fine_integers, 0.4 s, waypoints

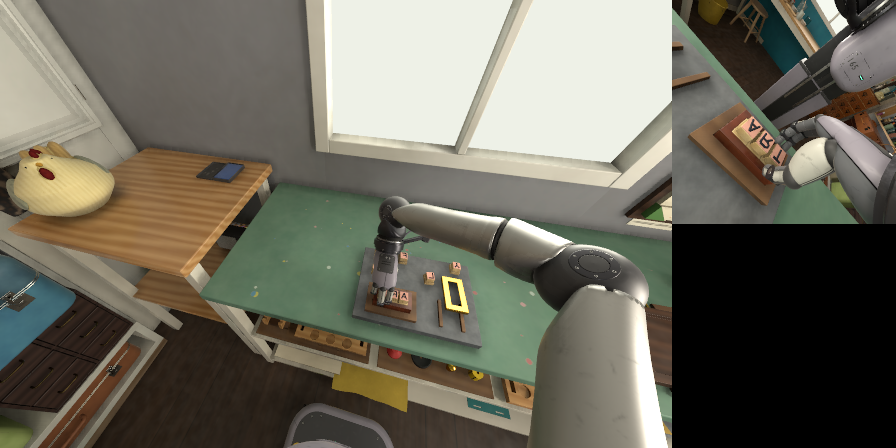R 412 -30 65, 0 0 -100, -100 0 0, 29, tips 12 19 104, 21 60 105, 6 60 105, -8 34 55. Base. Camera 129 19 575, 67 17 -72, 25 -97 0
41164,-2997,6484,-22187,22212,19,2900,1236,1851,10443,2050,6003,10529,553,6019,10507,-811,3380,5459,0,0,0

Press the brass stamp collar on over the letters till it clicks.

41604,-4311,8677,-20795,23591,-2,3558,1236,1550,10443,1950,6303,10529,553,6319,10507,-810,3374,5547,3,4,0
